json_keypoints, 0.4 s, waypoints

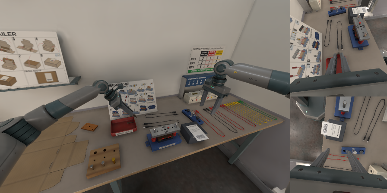R 534 -527 999, 0 1 -100, 100 5 0, 76. L 665 -53 950, 2 -57 -82, -100 -5 0, 15. Base. Camera 144 -24 1376, 84 -20 -50, -24 -97 0
{"right": {"points": [534.1, -527.8, 1119.0, 486.0, -529.6, 999.0, 581.9, -524.6, 998.9]}, "left": {"points": [662.1, 16.0, 1048.9, 647.5, -53.4, 950.5, 682.5, -51.7, 950.4]}, "base": [0.0, 0.0, 0.000]}

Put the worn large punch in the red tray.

{"right": {"points": [533.8, -527.7, 1118.9, 486.1, -529.4, 998.8, 581.9, -524.9, 998.9]}, "left": {"points": [684.0, 54.5, 991.7, 677.9, -23.1, 899.9, 697.9, -22.0, 899.8]}, "base": [-0.1, 0.2, 0.000]}
